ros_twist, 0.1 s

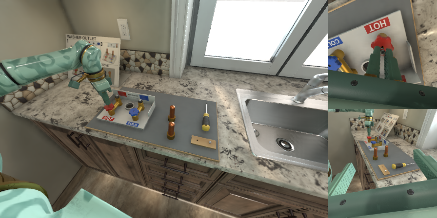R 340 -293 266, 30 95 -7, 91 -27 31, 110. L 441 438 107, 0 0 -100, 45 89 0, 9. Base. Camera 140 31 471, 67 27 -69, 38 -93 0

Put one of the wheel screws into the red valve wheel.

right_twist: {linear: {x: 0.000, y: 0.000, z: 0.000}, angular: {x: 0.00, y: 0.00, z: 0.00}}
right_gripper: {position: 0.110}
left_twist: {linear: {x: 0.005, y: -0.006, z: -0.022}, angular: {x: 0.00, y: 0.00, z: 0.00}}
left_gripper: {position: 0.000}
cmd_vel: {linear: {x: 0.000, y: 0.000}, angular: {z: 0.00}}
